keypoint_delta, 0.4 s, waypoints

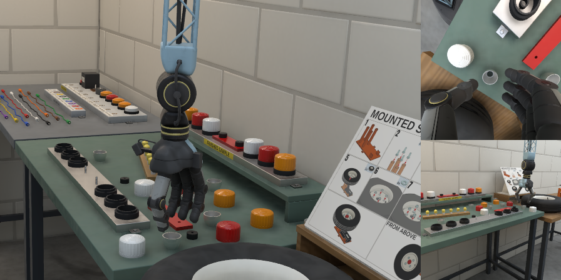R -56 523 1423, 1 100 3, 49 -3 87, 54, tips 0 -39 176, 30 38 178, 0 38 178, -30 38 178. Camera 1448, 1 24 97, 100 -5 0

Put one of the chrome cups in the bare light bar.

R500540499498500496502500504t500500500i500500500m500500500r500500500
